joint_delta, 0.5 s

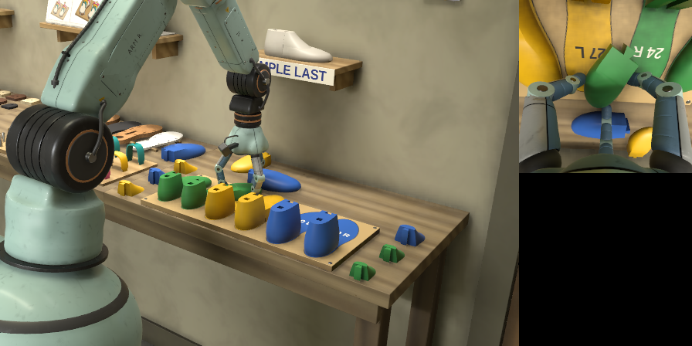R joints -1 27 105 -1 38 -62, 460 10 26, 0 0 -100, 44 90 0, 64, tips 0 -40 146, 35 21 145, -32 21 146. Torso joints 205. Base. Camera -596 -747 552, 77 53 -35, 57 -82 3

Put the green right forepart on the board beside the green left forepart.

R492462504497529484485t500510498i496495500m506491498 B500500500
